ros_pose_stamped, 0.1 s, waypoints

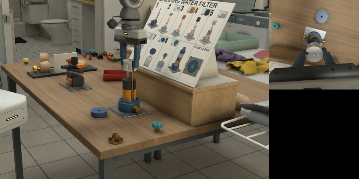R 422 437 180, -1 -1 -100, -99 13 1, 48. Base. Camera 1132 -684 496, -50 81 -30, 85 53 1
pose: {position: {x: 0.4221, y: 0.4368, z: 0.1796}, orientation: {x: 0.660, y: -0.751, z: -0.001, w: 0.006}}
gripper: {position: 0.0475}
base: {forward: 0.0000, left: 0.0000, turn_left: 0.000}

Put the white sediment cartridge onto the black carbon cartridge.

pose: {position: {x: 0.4220, y: 0.4367, z: 0.1512}, orientation: {x: 0.662, y: -0.750, z: -0.002, w: 0.004}}
gripper: {position: 0.0366}
base: {forward: 0.0000, left: 0.0000, turn_left: -0.001}
